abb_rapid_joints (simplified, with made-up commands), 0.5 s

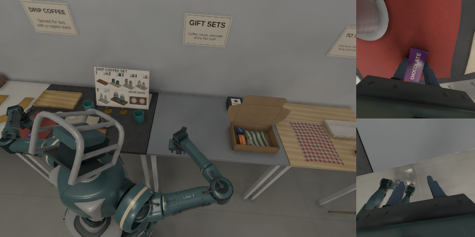R joints 104 49 -100 118 -89 77 -141, 430 -159 144, 18 11 -98, 50 -86 0, 59. L joints 110 118 -110 55 84 -83 -55, 56 780 15, 1 0 -100, 10 -99 0, 40. Torso joints 337. Base. Camera -59 -419 1058, 58 33 -75, 55 -83 5
T_ROB_R: MoveAbsJ [104.4,49.3,-99.9,118.1,-88.6,76.9,-141.3], v10, fine, tool0;
T_ROB_R: g_MoveTo 58.8;
T_ROB_L: MoveAbsJ [109.6,118.5,-109.5,55.4,83.9,-83.0,-55.2], v10, fine, tool0;
T_ROB_L: g_MoveTo 39.6;
Set_torso [336.7];
Set_base [0.0,0.0,0.0];

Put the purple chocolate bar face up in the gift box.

T_ROB_L: MoveAbsJ [104.3,118.8,-99.9,58.1,83.1,-88.6,-54.0], v80, fine, tool0;
T_ROB_L: g_MoveTo 36.9;
Set_base [0.0,-0.1,0.0];
